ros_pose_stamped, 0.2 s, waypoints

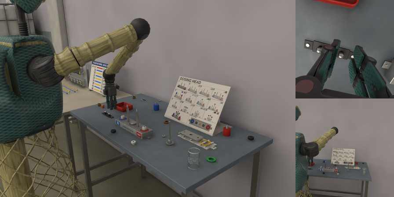R 547 -11 72, 0 -1 -100, -7 -100 1, 29. Base. Camera -377 -1515 668, 61 73 -30, 76 -65 -4
pose: {position: {x: 0.5473, y: -0.0110, z: 0.0723}, orientation: {x: 0.999, y: -0.036, z: -0.002, w: 0.006}}
gripper: {position: 0.0293}
base: {forward: 0.0000, left: 0.0000, turn_left: 0.000}

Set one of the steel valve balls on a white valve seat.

pose: {position: {x: 0.5486, y: -0.0105, z: 0.0661}, orientation: {x: 0.999, y: -0.036, z: 0.000, w: 0.003}}
base: {forward: 0.0001, left: 0.0000, turn_left: 0.000}
